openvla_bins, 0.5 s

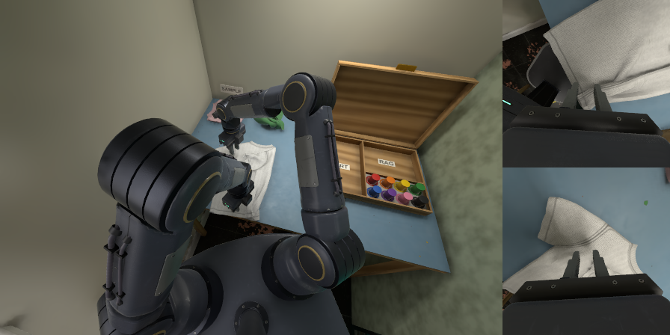R -75 -81 829, 0 54 84, 61 -66 43, 25. L -41 136 694, 0 54 84, 61 -67 43, 29. Base. Head -15 57. Camera 705, 0 -54 -84

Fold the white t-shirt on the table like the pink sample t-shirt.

111 127 124 128 164 183 66 111 124 125 127 164 184 67 128 128 128 128 128
